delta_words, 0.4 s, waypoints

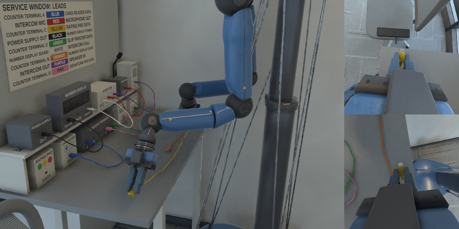R 101 581 1591, 14 85 51, 96 2 -29, 17. L -116 581 974, -22 79 -57, -93 0 36, 17. Base. Camera 655, 0 32 95, 100 -1 0

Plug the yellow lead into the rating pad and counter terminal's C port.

R left 40 up 16 near 21 tipnear 1 ccw 14 tipright 1 close 16 L left 23 up 17 away 18 tipaway 1 cw 14 tipright 1 close 17 B500500500
